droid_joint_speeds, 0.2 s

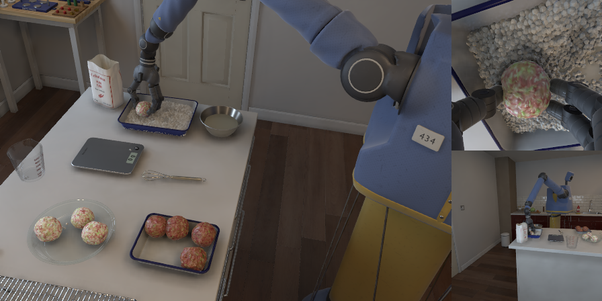R joints 14 117 -107 81 16 35 -5, 39 -1080 950, 21 1 -98, -11 99 -1, 51, tips 0 -37 176, 15 37 178, -15 36 178. Torso joints 805. Base. Camera 1088 -60 1890, -67 -40 -62, -55 83 6

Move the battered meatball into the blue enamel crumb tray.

[0.63, 0.02, -0.52, -0.08, 0.38, 0.04, 0.36, 0.76, 0.000, 0.000, 0.000, 0.000, 0.000, 0.000, 0.000, 0.000, 0.000, 0.000, 0.000, 0.000, 0.00]
